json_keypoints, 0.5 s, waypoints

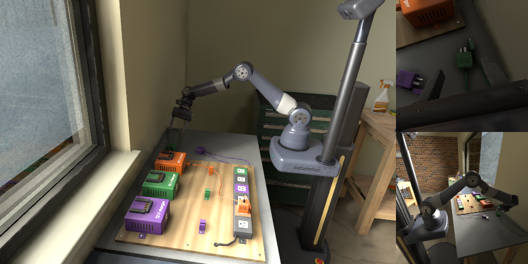R 703 7 108, 20 59 -79, 98 -12 16, 70. Base. Camera 447 1289 693, 10 -91 -41, -99 -13 4
{"arm": {"points": [679.2, -63.0, 202.5, 659.3, 12.5, 100.8, 747.6, 2.0, 115.7]}, "base": [0.0, 0.0, 0.000]}

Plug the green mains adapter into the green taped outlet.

{"arm": {"points": [692.1, -86.2, 169.1, 669.5, 6.7, 83.7, 757.0, -15.3, 84.3]}}
